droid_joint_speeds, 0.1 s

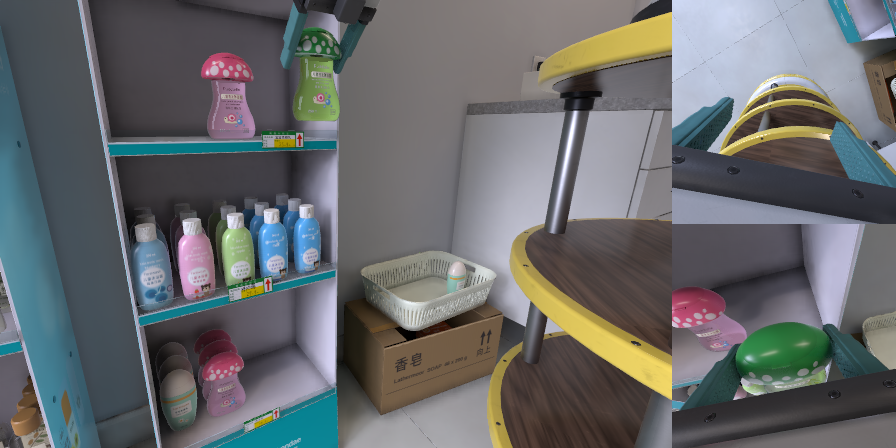R joints 14 37 33 128 75 -66 -36, 601 -198 931, 52 -53 -67, -71 -70 0, 86. L joints -20 -8 -5 134 -12 57 22, 361 120 1060, 0 0 -100, 0 -100 0, 110. Camera 412 405 824, 23 -93 -28, -97 -24 1

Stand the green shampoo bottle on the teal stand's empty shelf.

[0.19, 0.03, -0.14, -0.30, -0.13, 0.26, -0.31, 0.27, 0.00, 0.00, 0.00, 0.00, 0.00, 0.00, 0.00, 0.00]
